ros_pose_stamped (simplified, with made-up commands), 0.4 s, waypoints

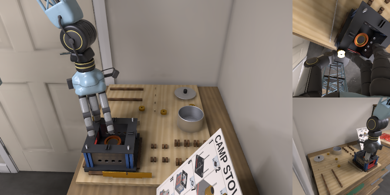R 503 129 136, 3 -8 -100, 28 -95 9, 20, tips 0 -23 175, 30 101 174, 0 20 177, -30 95 176. Base. Camera 646 -483 634, 5 81 -58, 100 -7 -2
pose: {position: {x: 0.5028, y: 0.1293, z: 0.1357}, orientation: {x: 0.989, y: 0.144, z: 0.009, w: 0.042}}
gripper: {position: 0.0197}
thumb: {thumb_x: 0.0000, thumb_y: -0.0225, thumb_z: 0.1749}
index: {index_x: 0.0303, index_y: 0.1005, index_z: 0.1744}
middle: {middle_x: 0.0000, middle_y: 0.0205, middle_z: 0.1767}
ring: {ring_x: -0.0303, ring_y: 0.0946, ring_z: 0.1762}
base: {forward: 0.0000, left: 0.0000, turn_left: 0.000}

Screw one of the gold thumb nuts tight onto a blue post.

pose: {position: {x: 0.5025, y: 0.1287, z: 0.1364}, orientation: {x: 0.999, y: 0.003, z: 0.002, w: 0.039}}
gripper: {position: 0.0047}
thumb: {thumb_x: 0.0000, thumb_y: 0.0031, thumb_z: 0.1628}
index: {index_x: 0.0303, index_y: 0.1001, index_z: 0.1746}
middle: {middle_x: 0.0000, middle_y: -0.0184, middle_z: 0.1570}
ring: {ring_x: -0.0303, ring_y: 0.0943, ring_z: 0.1763}
base: {forward: -0.0001, left: 0.0000, turn_left: 0.000}
